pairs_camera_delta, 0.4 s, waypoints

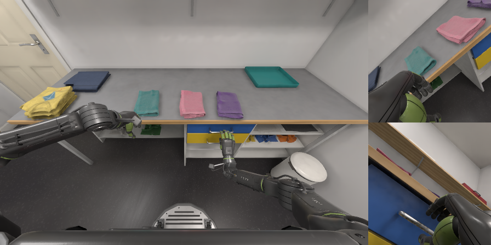R 237 87 785, 0 -50 87, 0 -87 -50, 40, tips 15 20 124, 21 75 126, 4 76 126, -12 77 121, -28 79 109. L -221 36 559, 1 65 76, -8 75 -65, 44, tips 15 -17 124, 21 -76 126, 4 -77 126, -12 -77 121, -28 -79 109. Base. Head 0 49. Camera 1355, 0 -66 -75

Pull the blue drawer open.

R: position x=-2 y=-24 z=+36 rotation rx=+1.0 ry=+0.1 rz=+0.0 grip=+3 thumb thumb_x=+0 thumb_y=-3 thumb_z=+0 index index_x=+0 index_y=+1 index_z=+0 middle middle_x=+0 middle_y=+0 middle_z=+0 ring ring_x=+0 ring_y=+0 ring_z=+0 little little_x=+0 little_y=+0 little_z=+0 | L: position x=+0 y=+0 z=+0 grip=-1 thumb thumb_x=+0 thumb_y=+0 thumb_z=+0 index index_x=+0 index_y=+0 index_z=+0 middle middle_x=+0 middle_y=+0 middle_z=+0 ring ring_x=+0 ring_y=+0 ring_z=+0 little little_x=+0 little_y=+0 little_z=+0 | base forward=+0 left=+0 turn_left=+0.0 | head pan=+0.1 tilt=+0.0
